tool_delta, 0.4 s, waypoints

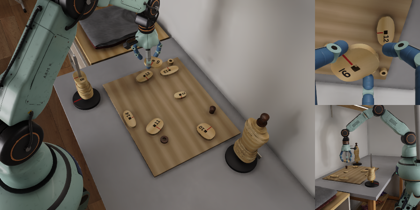R -21 785 830, 2 100 0, -10 0 99, 56, tips 0 -38 147, 27 16 145, -33 20 147. Base. Camera 961, 2 80 60, 100 -2 0

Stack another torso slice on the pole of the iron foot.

R619487413502501538485t500504499i501501500m505494499
